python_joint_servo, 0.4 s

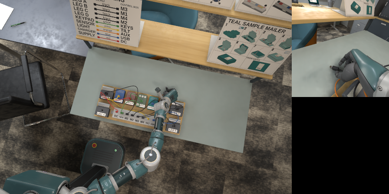R joints 62 49 -92 51 44 -26 101, 692 -457 904, 37 25 -90, 58 -82 1, 12, tips 15 28 124, 15 65 125, 6 44 75, -10 41 66, -21 39 59. Torso joints 845. Base. Camera 415 -371 2155, 16 4 -99, 22 -98 -1
arm.servo_j([1.082, 0.862, -1.614, 0.885, 0.775, -0.447, 1.771])
arm.gripper.move(0.012)
arm.move_thumb(0.015, 0.028, 0.124)
arm.move_index(0.015, 0.065, 0.125)
arm.move_middle(0.006, 0.044, 0.075)
arm.move_ring(-0.010, 0.041, 0.066)
arm.move_little(-0.021, 0.039, 0.059)
torso.move(0.845)
base.move(0.000, 0.000, 0.000)

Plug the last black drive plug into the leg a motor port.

arm.servo_j([1.037, 0.793, -1.604, 0.769, 0.770, -0.391, 1.763])
